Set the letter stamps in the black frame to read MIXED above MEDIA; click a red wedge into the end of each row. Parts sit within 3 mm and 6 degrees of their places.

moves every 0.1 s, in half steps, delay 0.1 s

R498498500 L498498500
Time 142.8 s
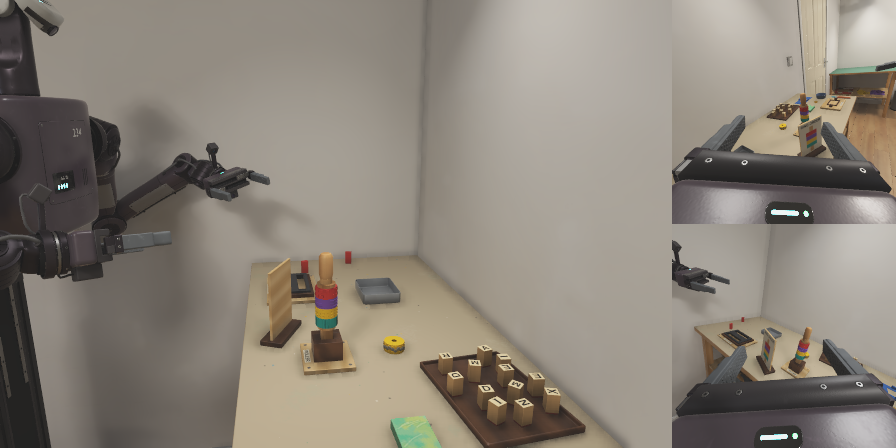C513 R426550433572507569567471432110e310573406 L444545539571507430430524432110e329573583

R498494500 L498494500
R498480500e500482500 L498480500e500482500
R498464500e500464500 L498462500e500464500
R498452500e500456498 L498452500e502456502
R496450499e503458496 L496450499e504458503
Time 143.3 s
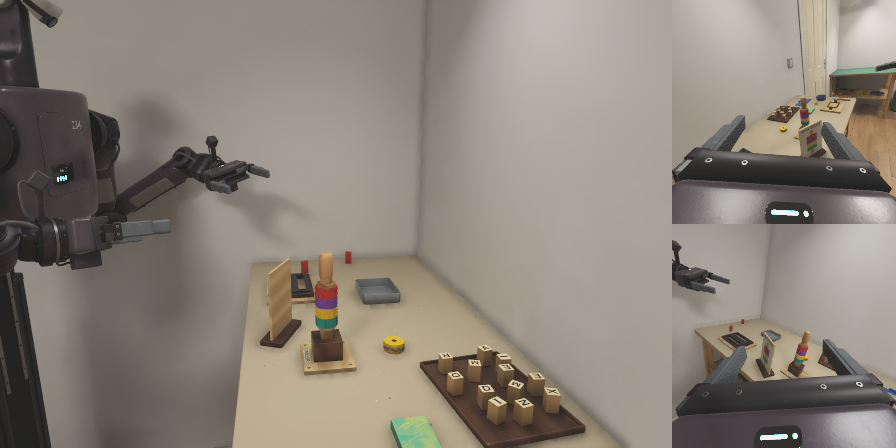C513 R426544433572507569567471432110e311569405 L444539539571507430430524432110e329569583

R498454500e502460498 L498454500e502458502
R498466500e499460504 L498464500e498460498
R498482500e495468505 L498482500e495470495
hold
hold
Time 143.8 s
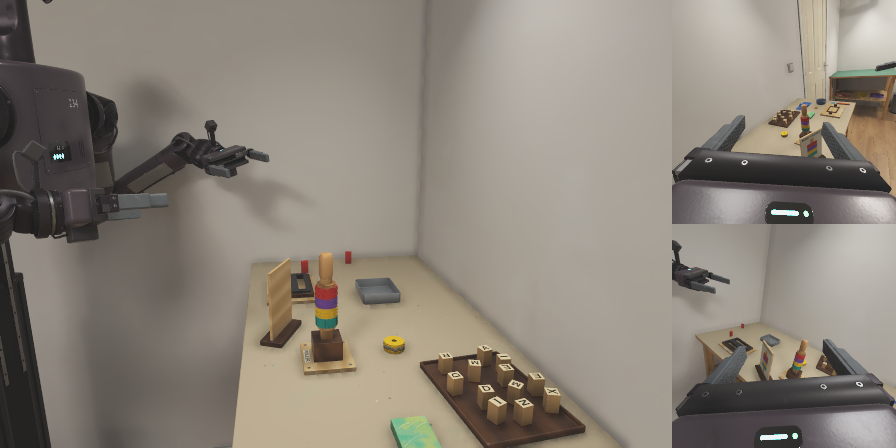C513 R426535433572507569568471432110e310558406 L444530539571507430430524432110e329559583

hold
hold
hold
B500498503
B501494510
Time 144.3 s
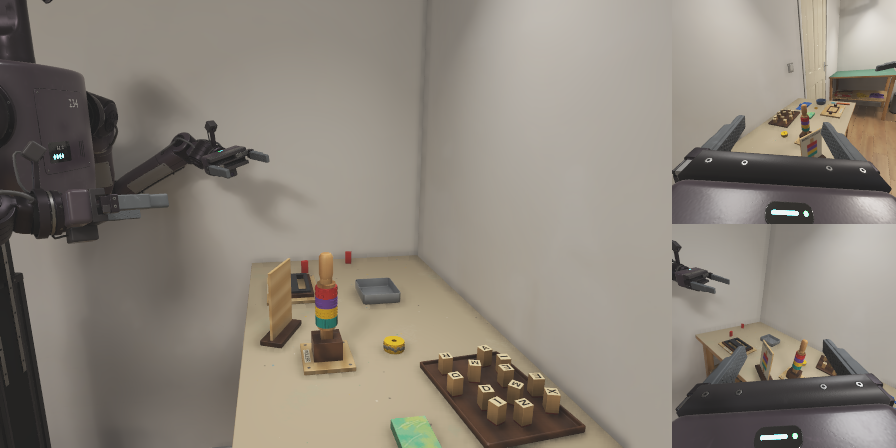C513 R426535433572507569568471432110e310558406 L444530539571507430430524432110e329559583

B502489519
B503484528
B504479536
B505475544
B506471552
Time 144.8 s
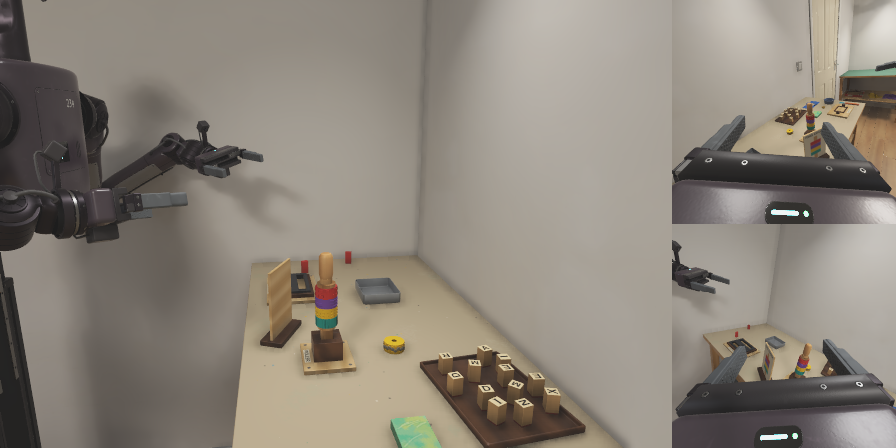C513 R433535435565507576574471439110e319558397 L440530543578507437438524426110e322559576

R498498498 L498498498 B508467559
B509464564
B509461569
B509459573
B510457577
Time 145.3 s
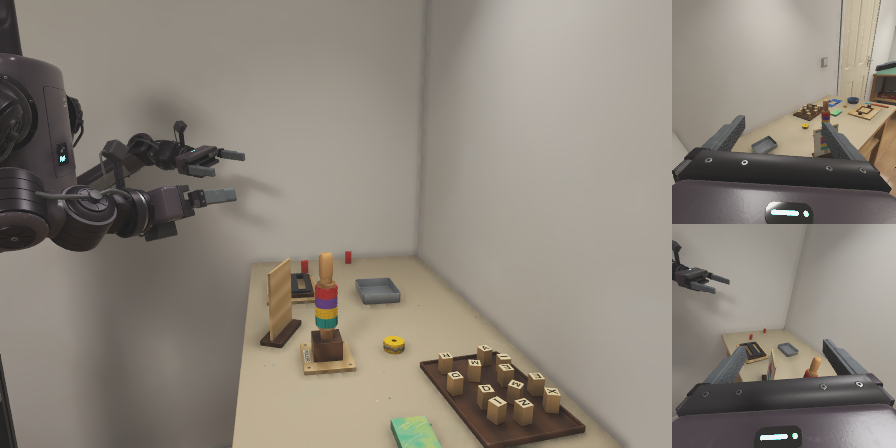C513 R448535442545507589586471459110e345558379 L429530548590507458457524413110e307559553

B511456579
B511455579
B511455579
B511455579
B511457578
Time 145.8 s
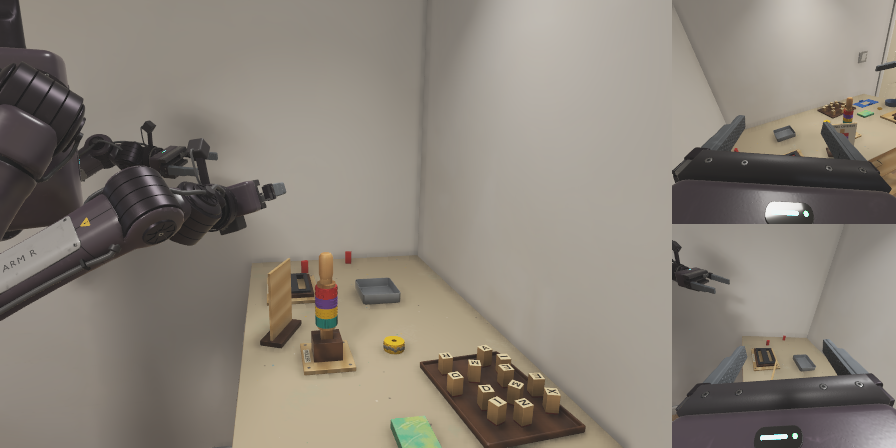C513 R464535455516507598595471487110e384558364 L414530551599507487486524404110e296559519

B510459575
B509461570
B508463565
B507466560
B506470553
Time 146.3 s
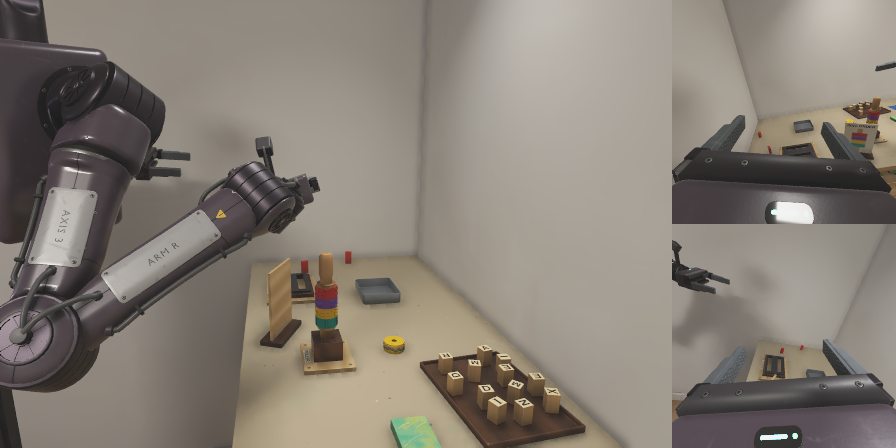C513 R474535471488507599595471513110e423558362 L400530550599507514512524404110e295559486

B506474545
B505479538
B503483530
B502488522
B501493513
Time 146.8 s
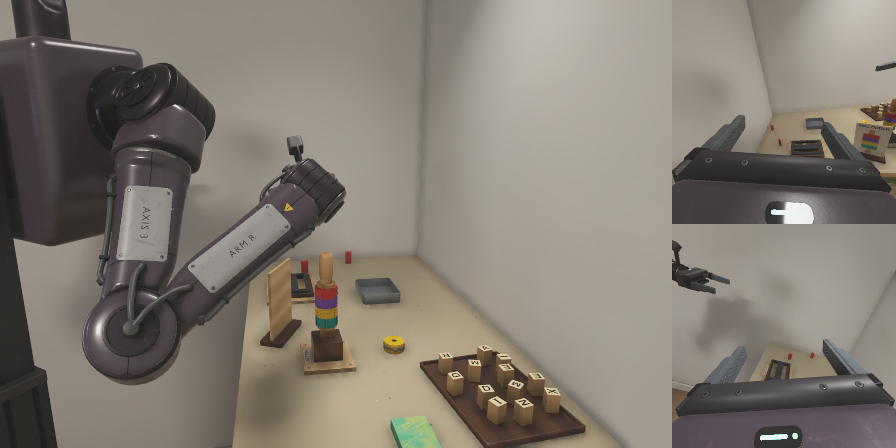C513 R478535481474507596592471527110e446558366 L393530548595507529527524407110e299559467

hold
hold
hold
hold
hold
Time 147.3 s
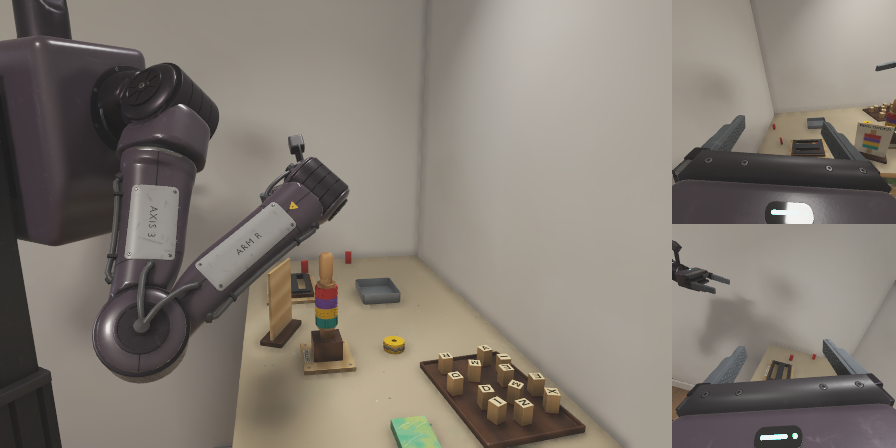C513 R478535482472507596591471529110e449558367 L392530547595507530528524407110e300559465

hold
hold
hold
R511498492500500500496
R527498482500500500484
R551498467
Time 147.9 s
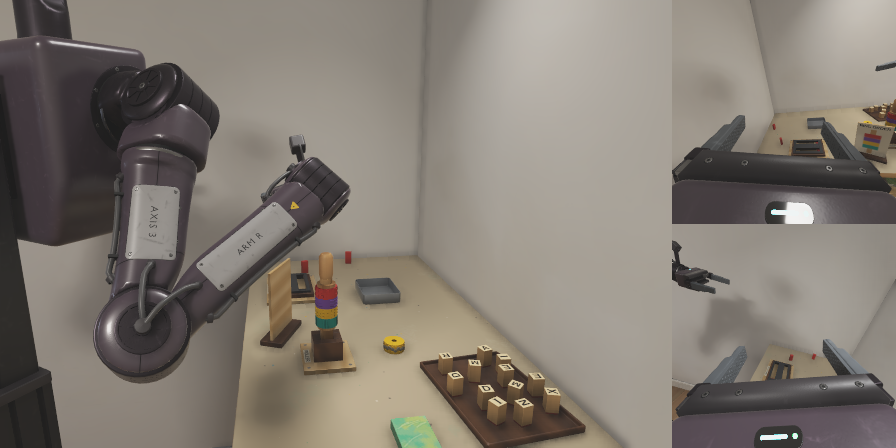C513 R479535482472507596591471529110e449558366 L392530547595507530528524407110e300559465

R576498452500500500469
R593500443
R602504438500500500470
R604508436e558450466
R604512436500502500484e557434456
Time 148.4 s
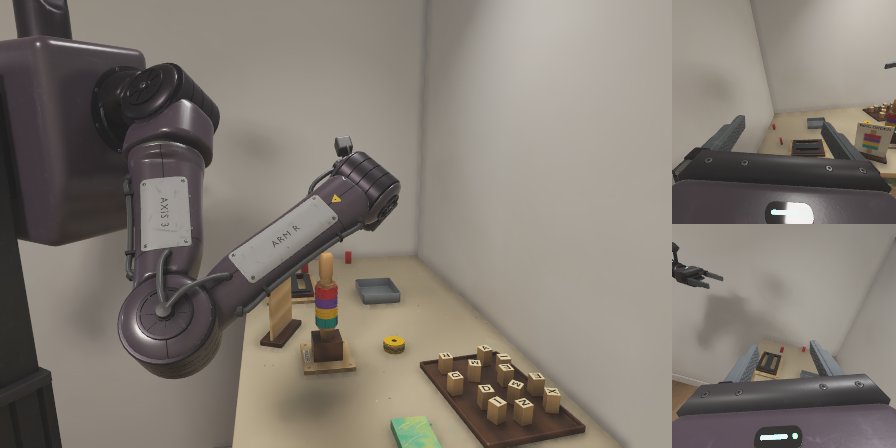C513 R500535469472508596591471529066e460553362 L392530547595507530528524407110e300559465

R604516436498508500500e545442466
R598520439494516499491
R580520453488534500500
R560518464482550501493
R547518468479556503500
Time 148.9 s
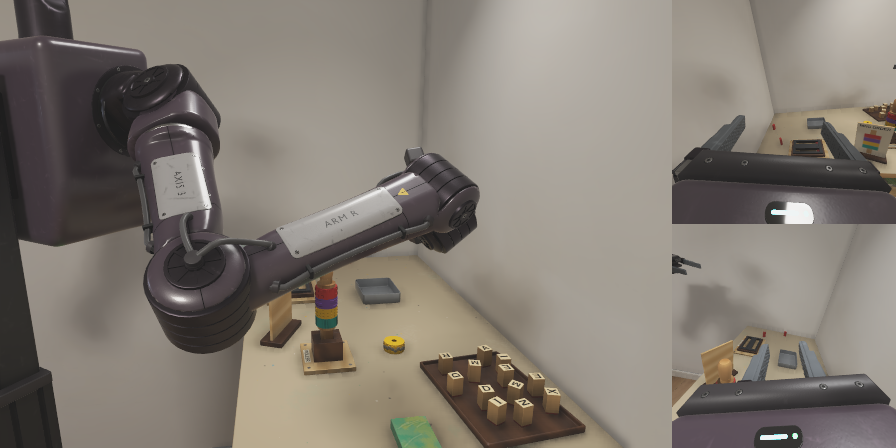C513 R528540452485512598595473518042e468541354 L393530547595507530528524407110e300559465

R543518470479556505500
R545518470480558509500
R547520470482558510500
R546522472482556512500
R546524472484556514500e484514512
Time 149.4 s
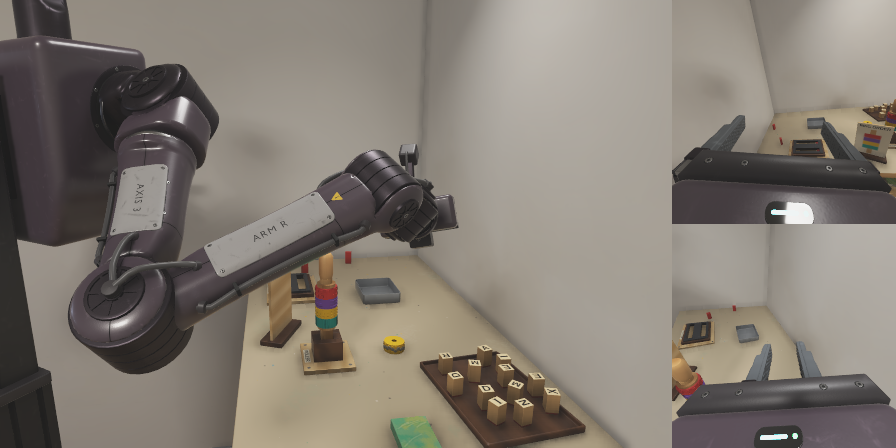C513 R541546444535531588593478470035e452547355 L392530547595507530528524407110e300559465

R544526472486556514500e494514513
R543528470488556516500e509510509
R543528470487556518500e527506508
R542530472489558519500
R542534474491558519500
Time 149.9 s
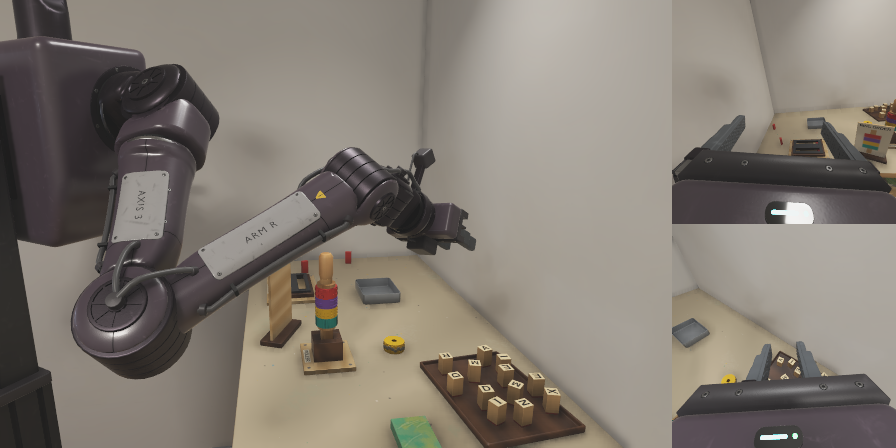C513 R554553437568549554569484429035e452550357 L392530547595507530528524407110e300559465

R540536474495556521500
R538536473497556522500
R538538473497556522500e581518554
R534538475499554520500e571532581
R532538476501554518500e555546609
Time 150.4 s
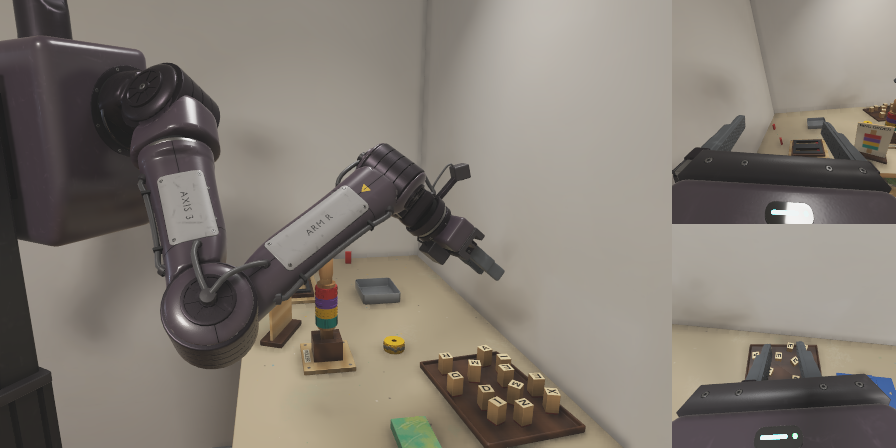C513 R565563430574566513525490404035e471552365 L392530547595507530528524407110e300559465

R529540478506554517500e527556635
R527544484507554519500e510550627
R522550485509556520500e511524591
R518554484509556520500e521502554
R514556486512554518500
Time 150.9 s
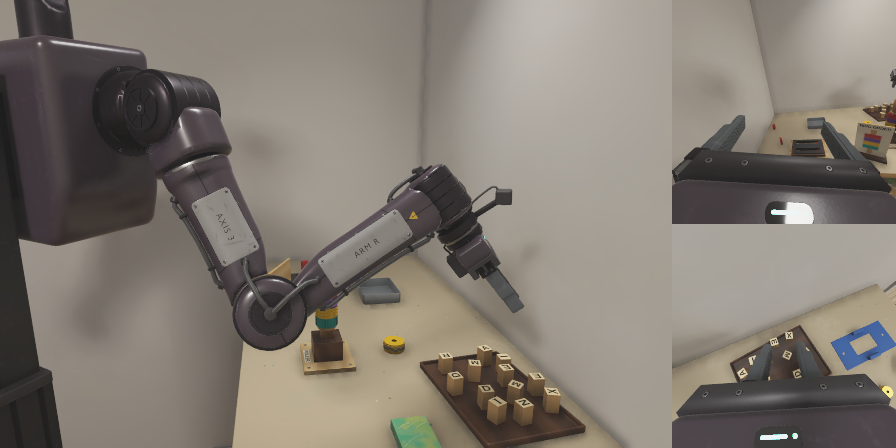C513 R574575425559579481475496403035e479563395 L392530547595507531528524407110e300559464

R512554488514552514500
R509554491511540510500
R505556495507526505500
R501546496
R498532500
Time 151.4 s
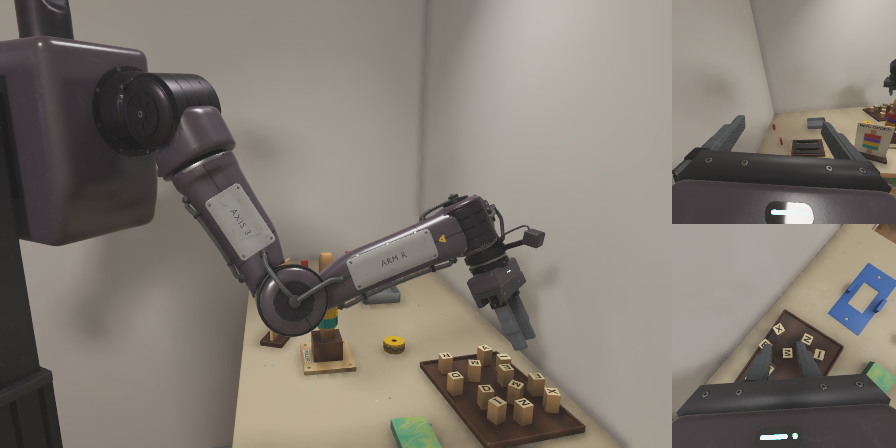C513 R577591422538587469438499421035e485561399 L392530547595507530528524407110e300559464

R496522499500500500500
R496514499
R498506500
hold
hold
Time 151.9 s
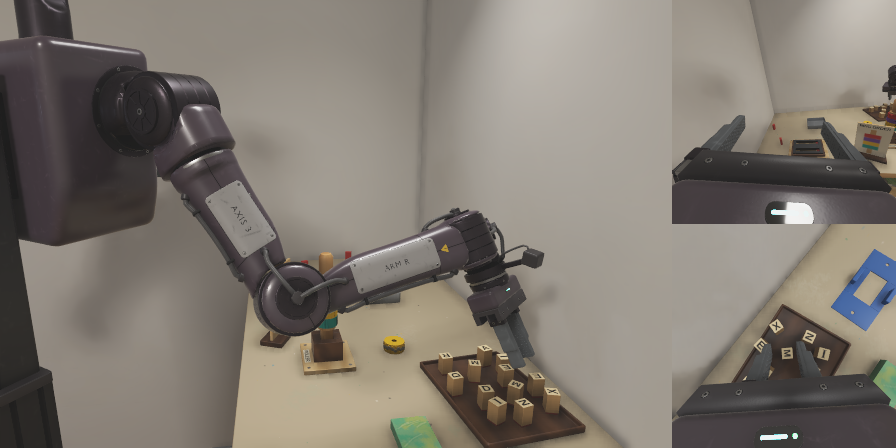C513 R577598422537587469437499422035e485559395 L392530547595507530528524407110e300559464

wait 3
R496496497
hold
hold
R494508499500500498494
R492520499
R494522499502500500500
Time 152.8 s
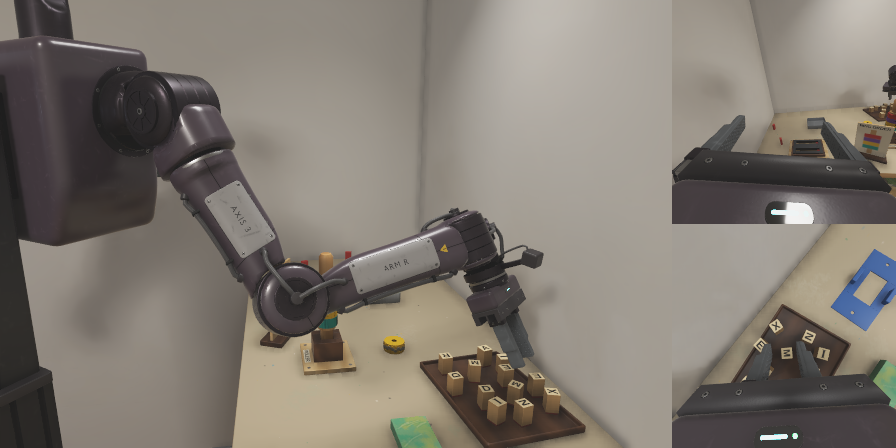C513 R577598422538587469437500422035e485560394 L392530547595507530528524407110e300559464

R494522497
R496522499
R496522497
R498524498
R498526500
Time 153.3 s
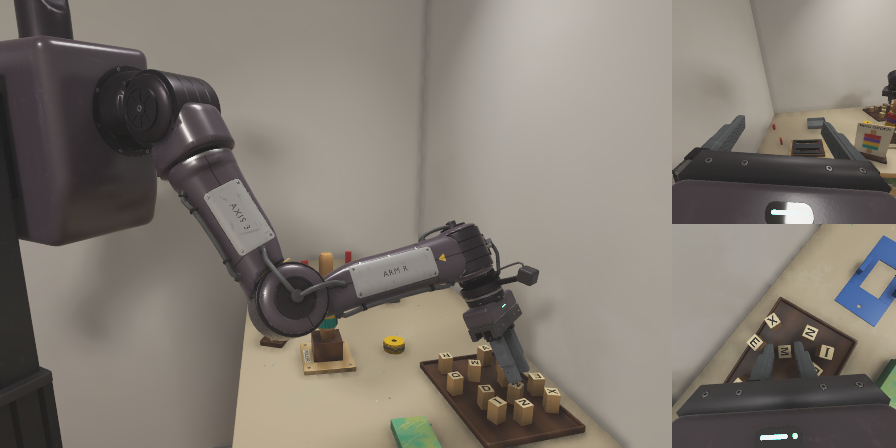C513 R576605422538588470437500422029e485558391 L392530547595507530528524407110e300559464

R498520500
R498512500
R498504500
hold
hold
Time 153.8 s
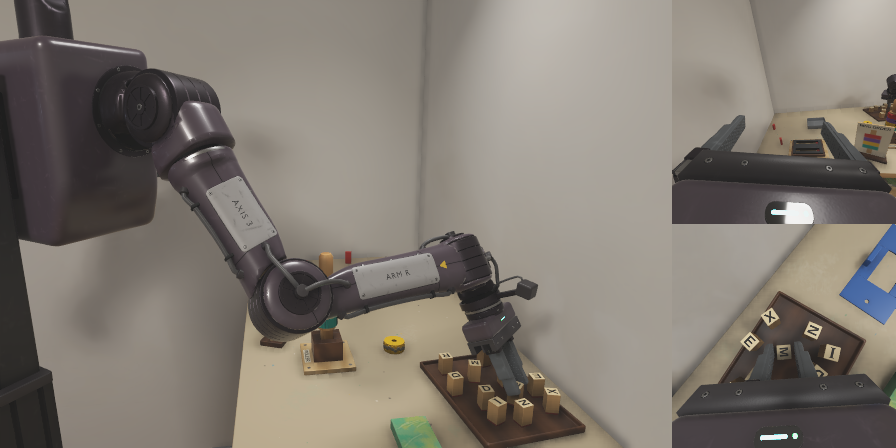C513 R576610422538588470437500422029e486557389 L392530547595507530528524407110e300559464

R498498500500500498471
hold
R498496498500500500500
R498496498
hold
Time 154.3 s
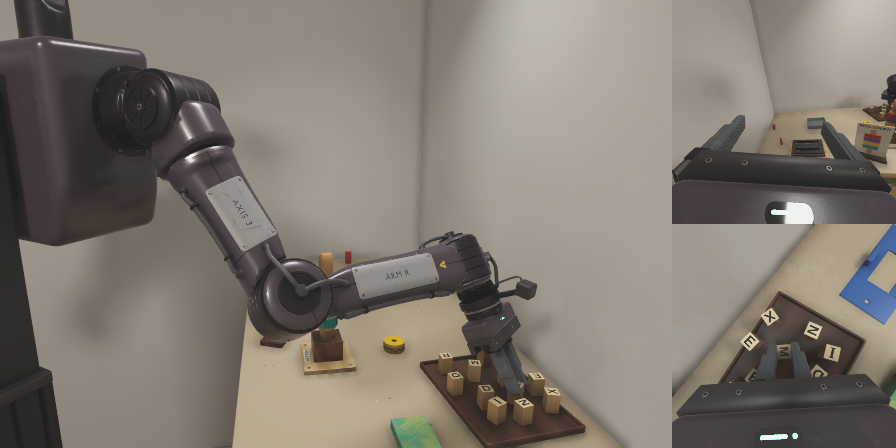C513 R576610422538587470437500422019e486557388 L392530547595507530528524407110e300559464

hold
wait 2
R498484500
R498464500
R495436503
R488414510500496500500
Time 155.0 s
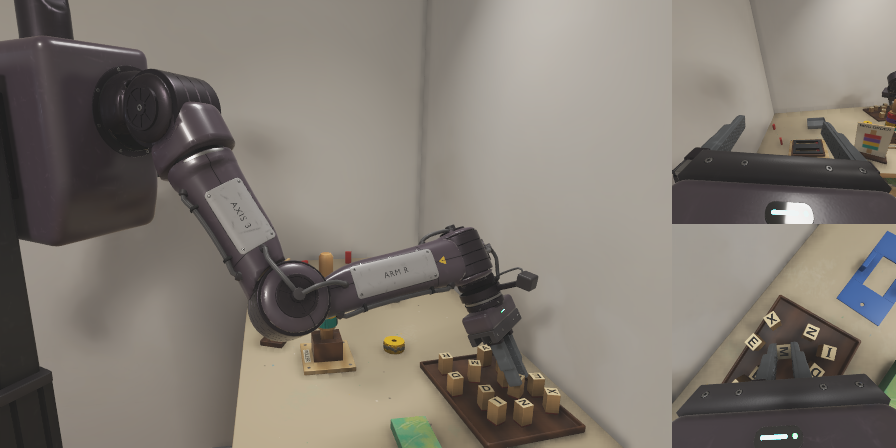C513 R576605422538588470437500422019e485558390 L392530547595507530528524407110e300559464

R473406530500486500500
R458408552500476500500
R445416573498464500500
R435426586498454500500
R430438595500450500500e445518587
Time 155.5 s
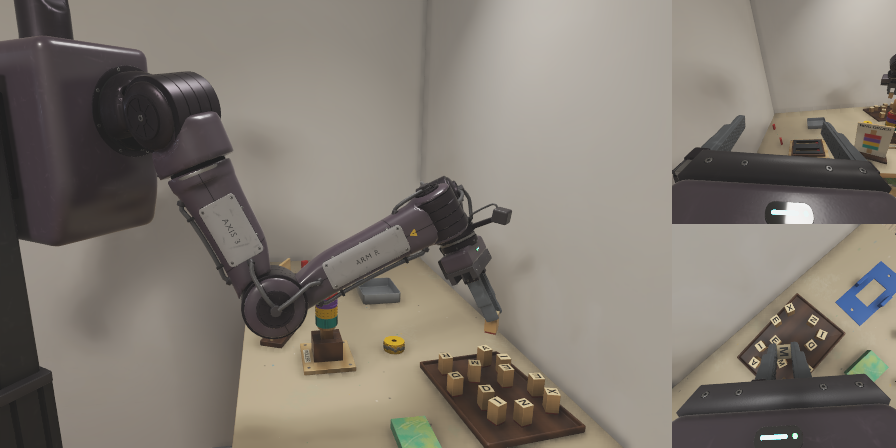C513 R566581436544587479456501410019e477566410 L392530547595507531528524407110e300559464

R427448599500450500500e445512571
R425456600500450500500e446504567
R423462602500448500500e448498563
R422468604500448502500e451498545
R422474606500448502500
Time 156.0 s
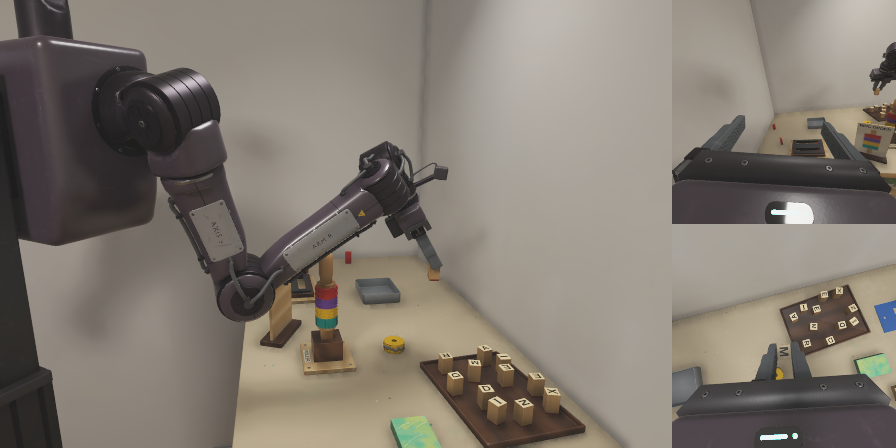C513 R546568464549587502504500400019e462569431 L392530547595507530528524407110e300559464

R422480606500448500500
R422484606502448500500e467498521
R422490606502450500500e477502507
R420496606502450500500e483500508
R420500606502448502500e484494512
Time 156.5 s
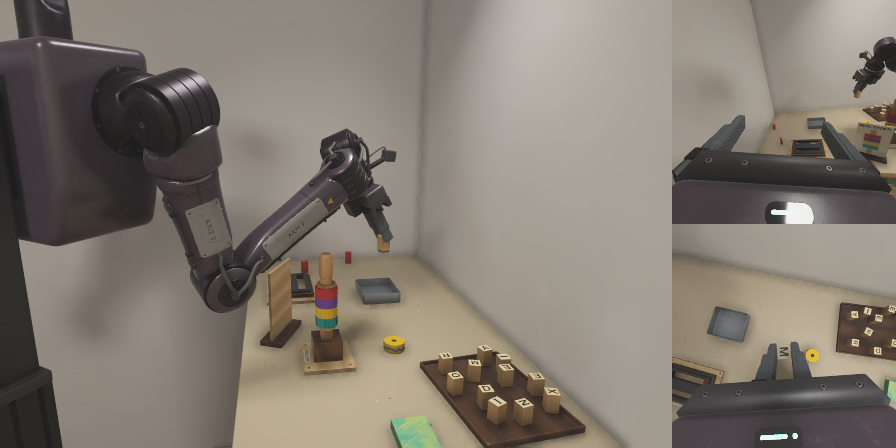C513 R524564494542587525550500414019e451568438 L392530547595507530528524407110e300559464

R422506606500448502500
R422510606500448500500e493492519
R422514606502448500500e500494516
R422520604502448500500e503492521
R424526602502450500500
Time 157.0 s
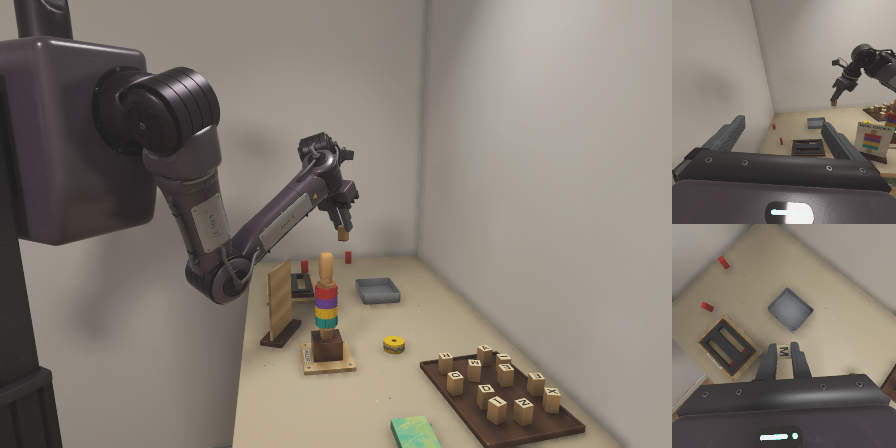C513 R502567524525588541586500448019e449566443 L392530547595507530528524407110e300559464

R424534602502448502500
R427540601502448502500
R429550597502450500500
R434560589502452500500e558472531
R442570578502458502500e569468526
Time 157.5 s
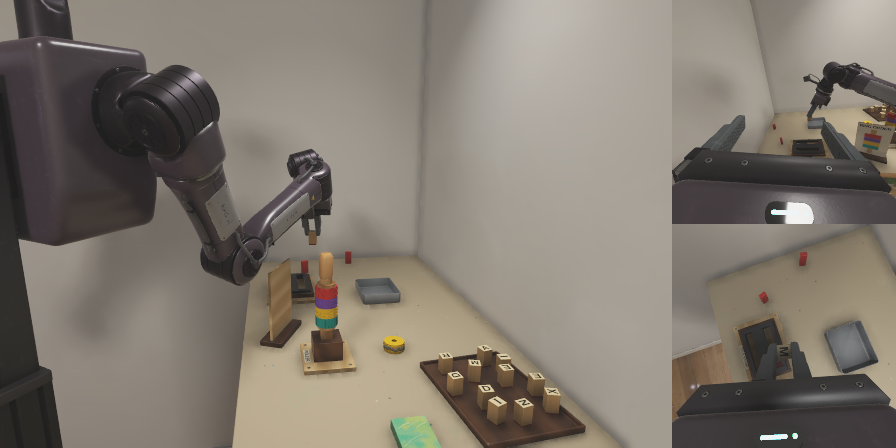C513 R481578553503588548600500495019e453561451 L392530547595507530528524407110e300559464

R453580562502468502500e568468518
R472578536502482502500e558476506
R492566513e539488498
R500548500500498500500
R503534496500500500500
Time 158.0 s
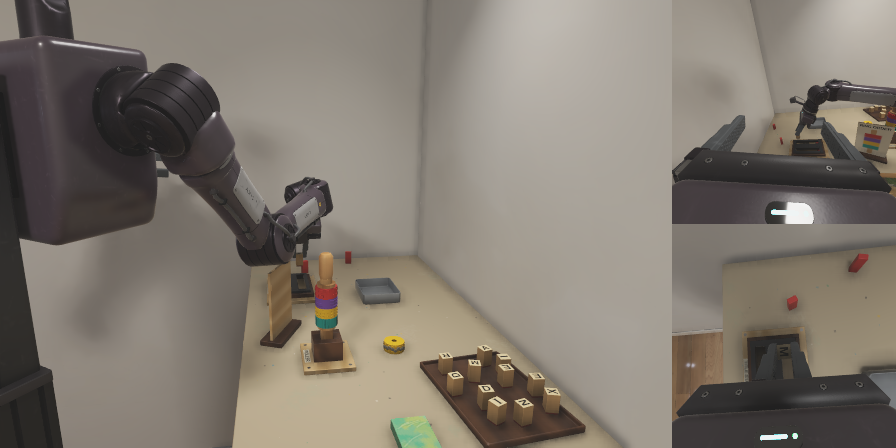C513 R472598566492588547599501516019e468555455 L392530547595507530528524407110e300559464

R502520498e516494500
R503514496e518492501
R505506497
hold
hold
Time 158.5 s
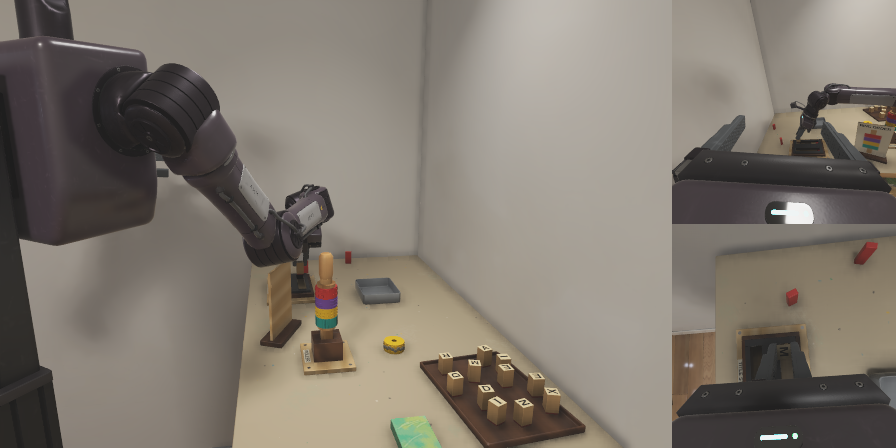C513 R473603566492588548599501516019e471554454 L392530547595507530528524407110e300559464

hold
hold
hold
R503498496
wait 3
R501502496
R501506496
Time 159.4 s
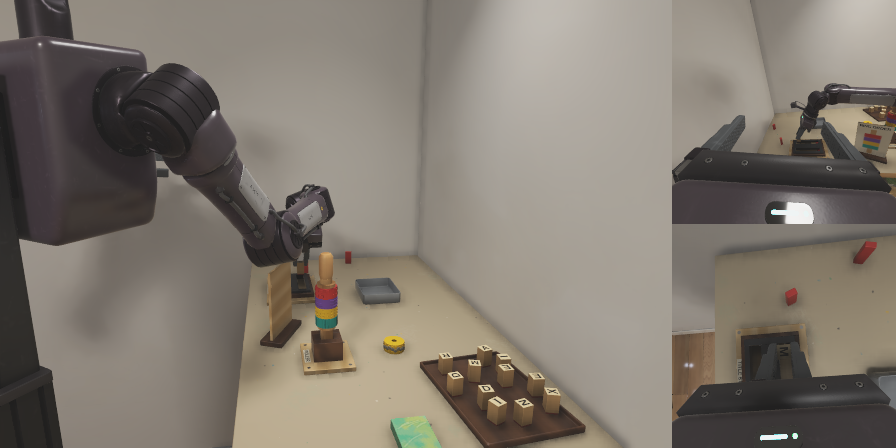C513 R473603565492588547599501515019e471554454 L392530547595507530528524407110e300559464

R501508496502500500500
R501508496
R500508498
R500508498
R500508498
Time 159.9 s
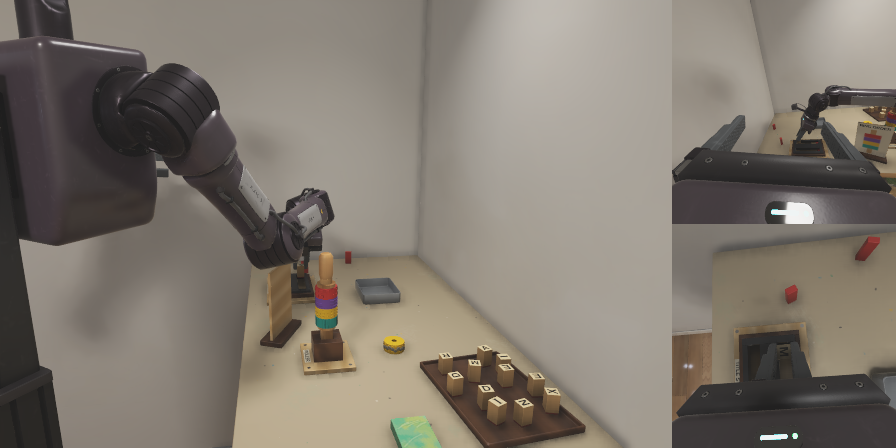C513 R473605565492587548599501515019e472555453 L392530547595507530528524407110e300559464

R500508500
R500508500
R500508500
R500506500
R500504502
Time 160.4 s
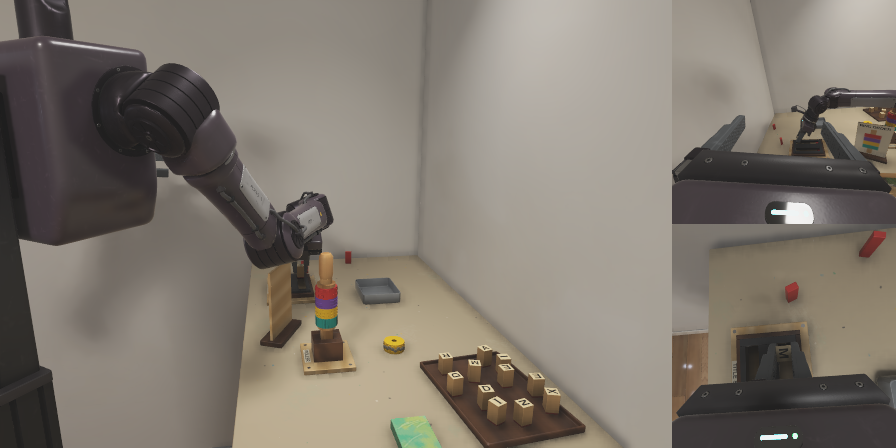C513 R473608566492587548599501515019e472555453 L392530547595507530528524407110e300559464

hold
hold
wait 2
R500500498500500500510
R500500498500500500509
hold
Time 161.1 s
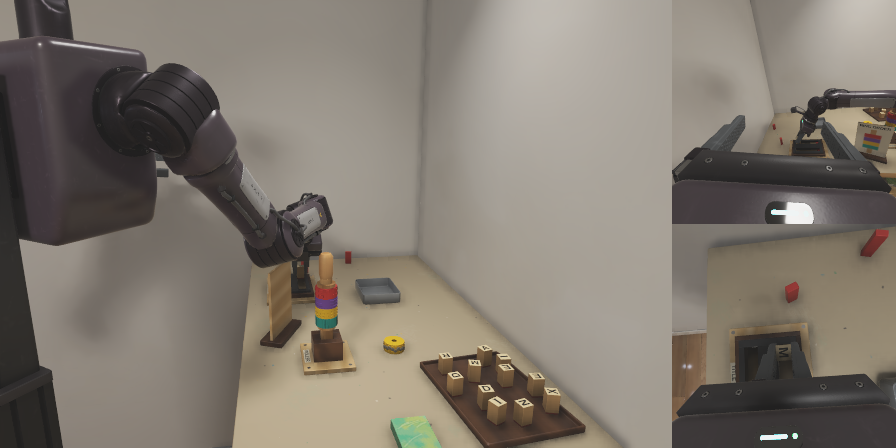C513 R473609566492587548599500515019e472554454 L392530547595507530528524407110e300559464

hold
hold
hold
hold
hold
R501492496 L501494496
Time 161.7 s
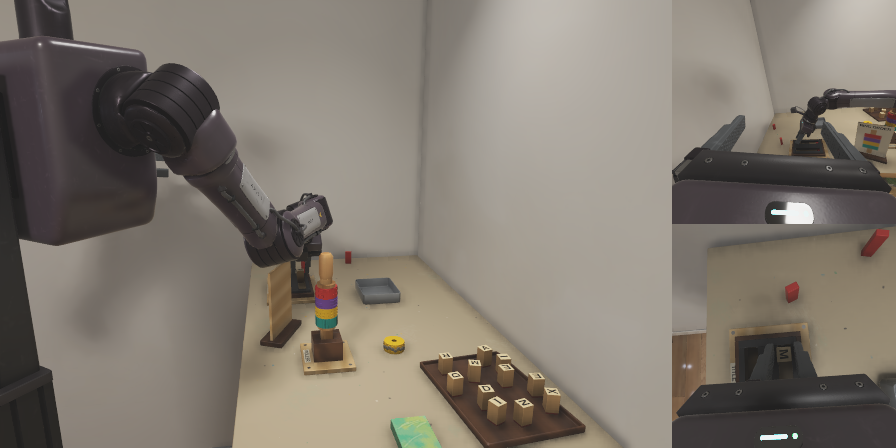C513 R473609566492587548599500515028e472554454 L392530547595507530528524407110e300559464

R501480496e497480504 L501480496e499482504
R502464498e497462504 L501464496e499464504
R500454498e499454504 L501456496e499456506
R501458496e499456504 L501458496e501460506
R501466496e499460504 L500466498e501464504
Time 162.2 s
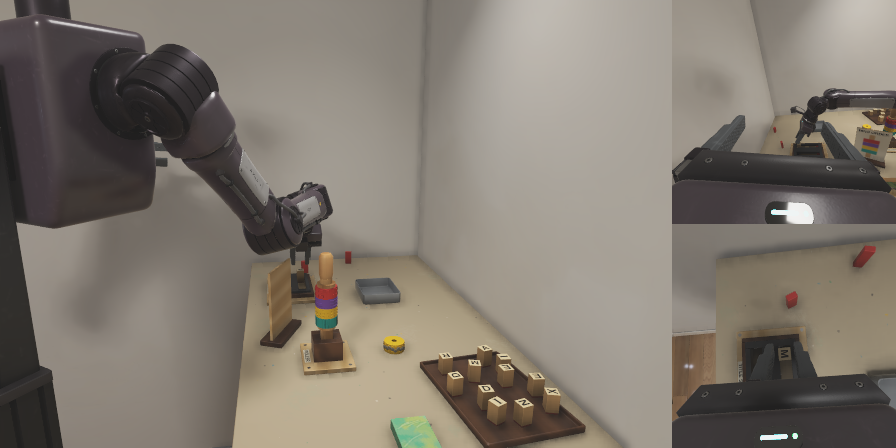C513 R473601566492587548599500515028e471548454 L392522547595507530528524407110e300552464

R500482498e499476504 L500482498e502478502
hold
hold
hold
hold
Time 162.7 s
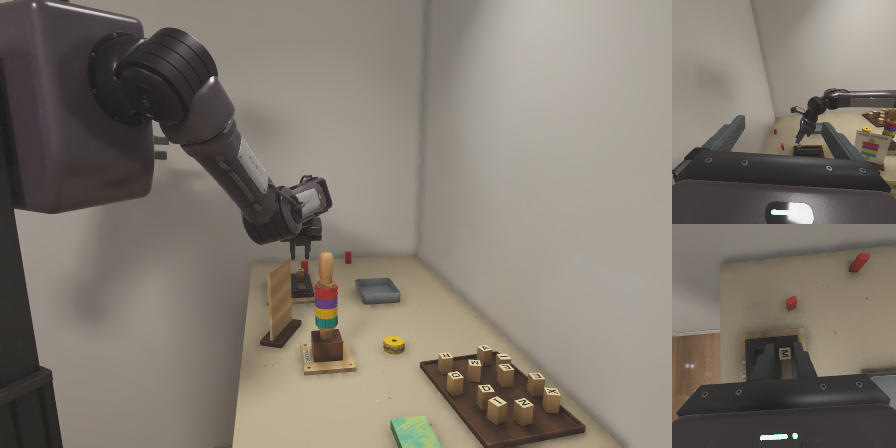C513 R473598567492587548599500515028e471543454 L392519547595507530528524407110e300548464

R514494490
R533490483
R560482474
R584474466
R601468456e537490483 L503498496
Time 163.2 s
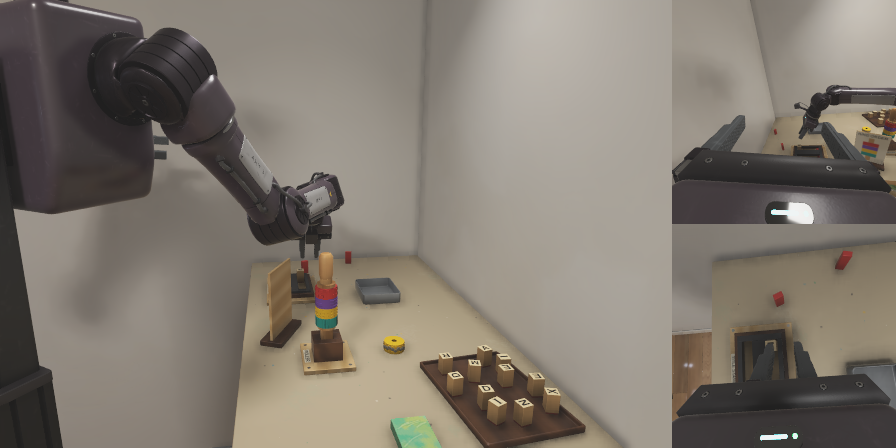C513 R482595563492587548599500515028e474543452 L392519547595507530528524407110e300548464

R608468449500500500500e539488483
R609468443e543484482
R610466441e547480483
R607470435e548478479
R603472428e546476476
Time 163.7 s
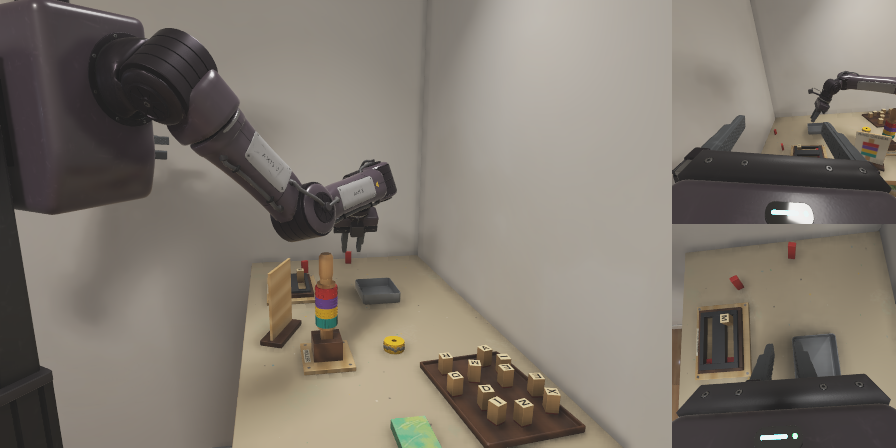C513 R512587548492587548599500515028e486540446 L392519547595507530528524407110e300548464

R598472423e542478472
R593474417500502500500
R588478410500508500500e546480450
R583480403500516500500e551476427
R576482396500524500500e550474404
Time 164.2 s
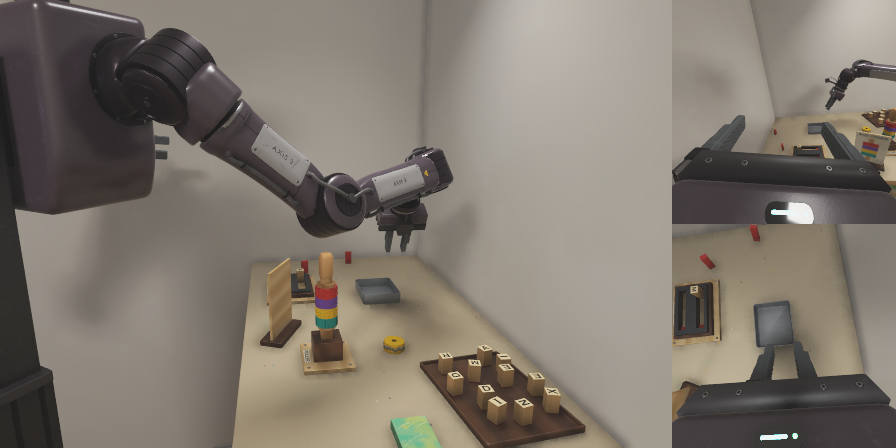C513 R538580525494587549599500511028e498535435 L392519547595507530528524407110e300548464

R568486391498532500500e544472389
R559488385498536500500e536464380
R551492384500536500500e519468384
R544496381500536500500e500480391
R538498378500536500500e486486399
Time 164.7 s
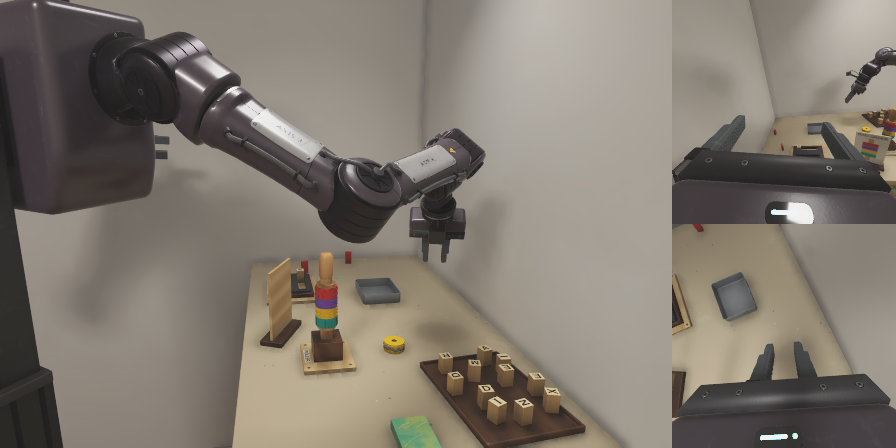C513 R555578494510587548598500480028e508527403 L392519547595507530528524407110e300548464

R532500375500536500500e474490403
R527506373500536500500e462500412
R521512372500538500500e451512420
R515516371498538500500e441522431
R511520368498536500500e432526440
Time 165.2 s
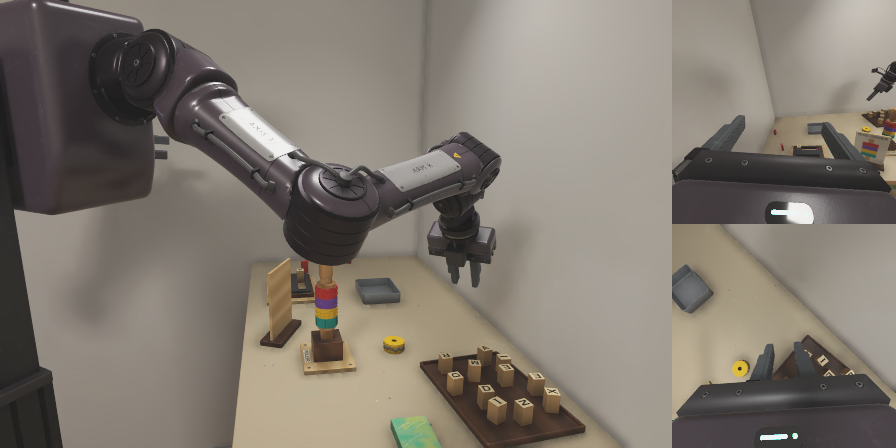C513 R563579460526587542585501447028e499526377 L392519547595507530528524407110e300548464

R507522370498536500500e429526447
R503528371498538500500
R498536372498538500500
R493544382498534500500
R491552394500530500500
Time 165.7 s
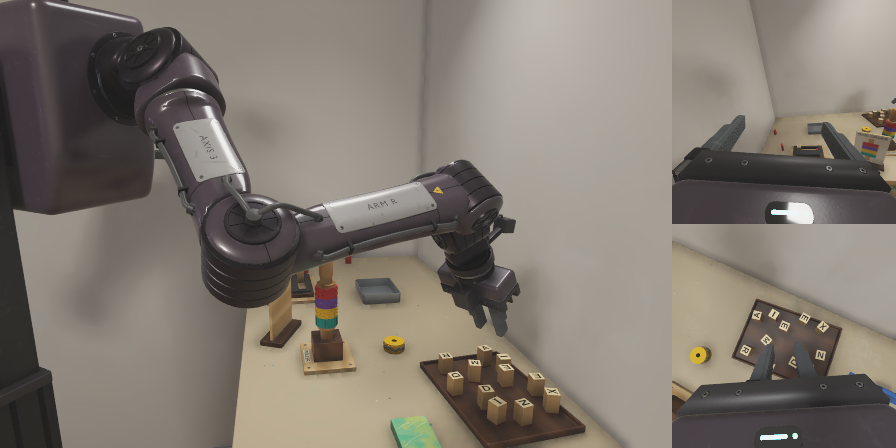C513 R565587424538587530561500421028e479533362 L392519547595507530528524407110e300548465

R493554426500520500500
R494552457e468514497
R497542481498502500500
R497532495
R498522500
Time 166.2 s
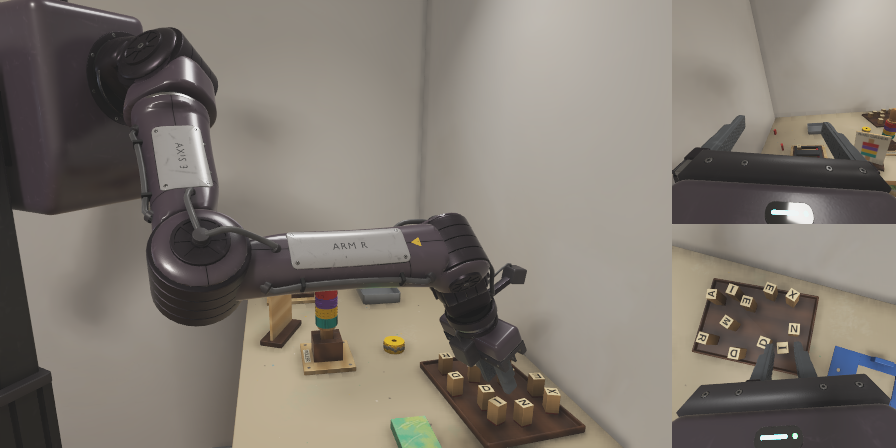C513 R564600410541588524551500414028e468536359 L392519547595507530528524407110e300548465

R498514500
R498506500
hold
hold
hold
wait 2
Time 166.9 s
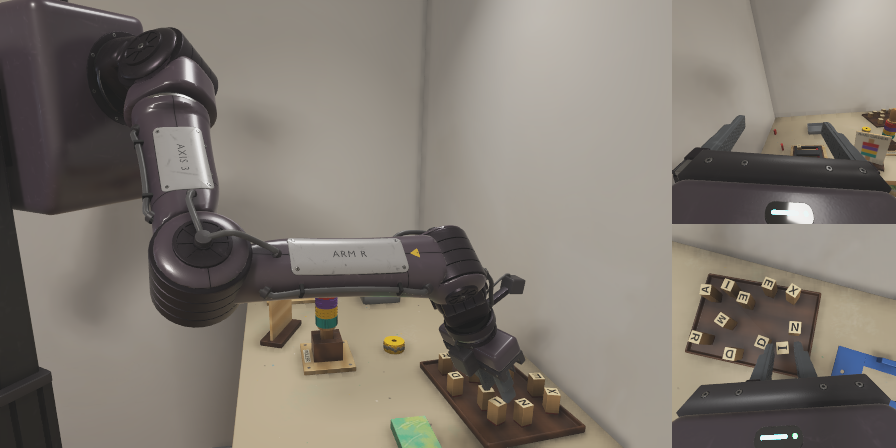C513 R564603410541588524551500414028e467536359 L392519547595507530528524407110e300548465

R496496501
hold
R496498499
hold
hold
R498508500502500498500
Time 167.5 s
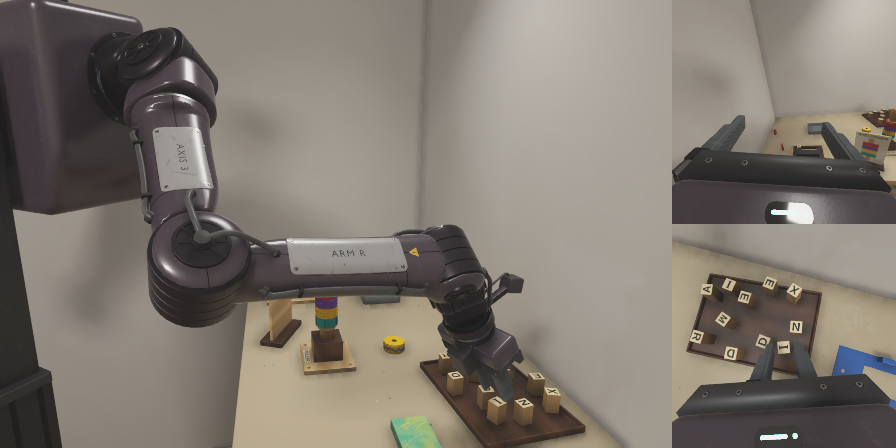C513 R563603411541588524551500414028e467536359 L392519547595507530528524407110e300548465

R496516499
R496516499
R498514498
R498516498
R498514500
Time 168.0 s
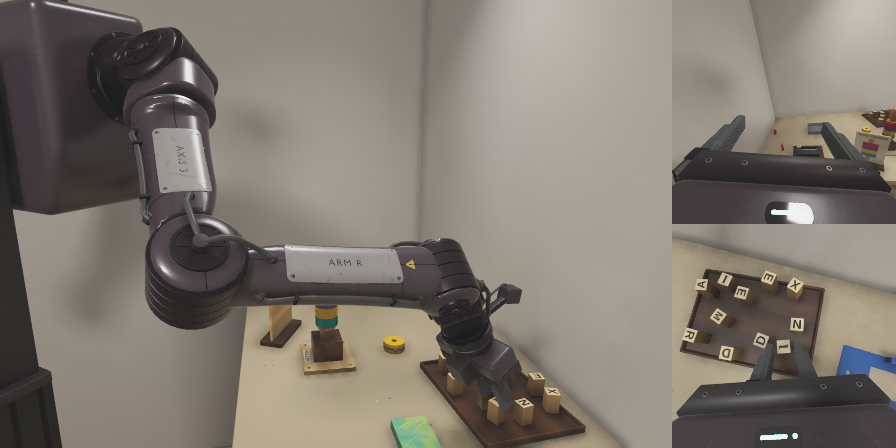C513 R563608411542587525551500414028e466537360 L392519547595507530528524407110e300548465

R500510500
R498506500
R498502500
R498500500
hold
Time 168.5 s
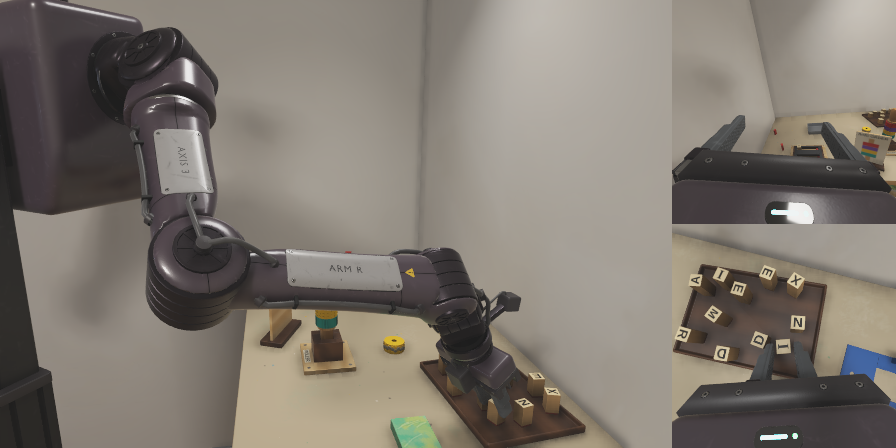C513 R563610411542587525551500414028e466538360 L392519547595507530528524407110e300548465

R498498500500500500472
hold
hold
R498498498
hold
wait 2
